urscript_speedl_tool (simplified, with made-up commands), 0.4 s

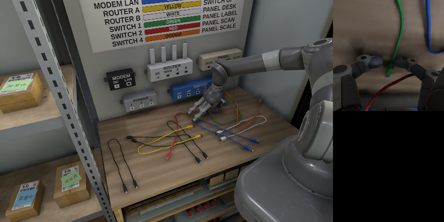R 218 706 934, -11 99 10, -91 -5 -42, 23, tips 0 -24 158, 30 125 157, 0 22 160, -30 123 158. Base. Camera 711, -2 59 81, 100 4 0

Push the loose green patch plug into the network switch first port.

speedl(in_tool([-0.028, 0.001, 0.007, 0.04, -0.01, 0.30]), a=5)
rq_move(216)
set_thumb([0.000, 0.000, 0.000])
set_index([0.000, 0.000, 0.000])
set_middle([0.000, 0.000, 0.000])
set_ring([0.000, 0.002, -0.003])
set_base([0.000, 0.000, 0.000])
